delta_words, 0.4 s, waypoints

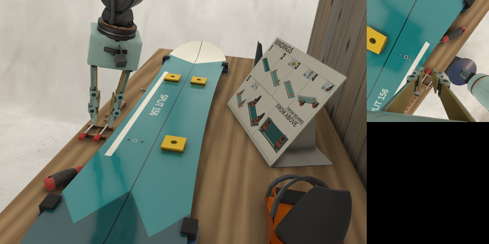R -190 415 822, -19 98 11, -96 -16 -25, 28. Base. Camera 483, 3 46 89, 100 -7 0

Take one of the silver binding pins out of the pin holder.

R left 32 tipnear 1 cw 24 tipright 9 B500500500
